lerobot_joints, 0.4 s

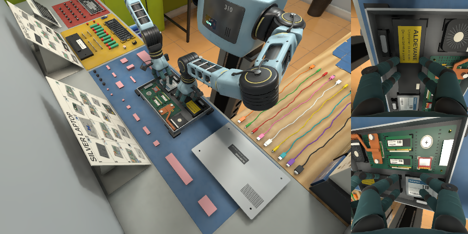R joints 86 53 -105 128 -100 60 -12, 353 -87 69, 1 31 -95, -3 -95 -31, 41, tips 19 -29 131, 19 29 132, -19 29 131, -19 -29 131. L joints 92 27 -114 122 -101 70 96, 322 51 39, 0 -1 -100, 100 -3 0, 38, tips 19 27 131, 19 -27 131, -19 -27 131, -19 27 131. Torso joints 688. Base. Camera 703 467 750, -33 -44 -84, -78 62 -2
{"right_j1.pos": 85.9, "right_j2.pos": 52.6, "right_j3.pos": -105.0, "right_j4.pos": 128.3, "right_j5.pos": -99.7, "right_j6.pos": 59.8, "right_j7.pos": -12.3, "right_grip.pos": 37, "right_thumb_x.pos": 18.5, "right_thumb_y.pos": -28.6, "right_thumb_z.pos": 130.9, "right_index_x.pos": 18.6, "right_index_y.pos": 28.8, "right_index_z.pos": 131.5, "right_middle_x.pos": -18.6, "right_middle_y.pos": 29.2, "right_middle_z.pos": 131.2, "right_ring_x.pos": -18.6, "right_ring_y.pos": -29.0, "right_ring_z.pos": 131.1, "left_j1.pos": 92.0, "left_j2.pos": 27.0, "left_j3.pos": -113.7, "left_j4.pos": 122.4, "left_j5.pos": -101.4, "left_j6.pos": 69.6, "left_j7.pos": 95.5, "left_grip.pos": 34, "left_thumb_x.pos": 18.6, "left_thumb_y.pos": 26.6, "left_thumb_z.pos": 130.8, "left_index_x.pos": 18.6, "left_index_y.pos": -27.3, "left_index_z.pos": 131.0, "left_middle_x.pos": -18.6, "left_middle_y.pos": -27.2, "left_middle_z.pos": 131.2, "left_ring_x.pos": -18.6, "left_ring_y.pos": 26.5, "left_ring_z.pos": 131.3, "t1.pos": 687.6, "forward.pos": 0.0, "left.pos": 0.0, "turn_left.pos": 0.0}

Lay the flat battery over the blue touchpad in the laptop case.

{"right_j1.pos": 85.9, "right_j2.pos": 52.6, "right_j3.pos": -105.0, "right_j4.pos": 128.3, "right_j5.pos": -99.7, "right_j6.pos": 59.8, "right_j7.pos": -12.3, "right_grip.pos": 37, "right_thumb_x.pos": 18.5, "right_thumb_y.pos": -29.1, "right_thumb_z.pos": 131.7, "right_index_x.pos": 18.6, "right_index_y.pos": 28.7, "right_index_z.pos": 131.6, "right_middle_x.pos": -18.6, "right_middle_y.pos": 29.1, "right_middle_z.pos": 130.7, "right_ring_x.pos": -18.6, "right_ring_y.pos": -29.0, "right_ring_z.pos": 130.6, "left_j1.pos": 92.6, "left_j2.pos": 27.1, "left_j3.pos": -113.1, "left_j4.pos": 122.8, "left_j5.pos": -100.5, "left_j6.pos": 70.2, "left_j7.pos": 95.5, "left_grip.pos": 39, "left_thumb_x.pos": 18.5, "left_thumb_y.pos": 30.3, "left_thumb_z.pos": 131.0, "left_index_x.pos": 18.6, "left_index_y.pos": -30.3, "left_index_z.pos": 131.0, "left_middle_x.pos": -18.6, "left_middle_y.pos": -30.2, "left_middle_z.pos": 131.2, "left_ring_x.pos": -18.6, "left_ring_y.pos": 30.3, "left_ring_z.pos": 131.3, "t1.pos": 687.7, "forward.pos": 0.0, "left.pos": 0.0, "turn_left.pos": 0.0}
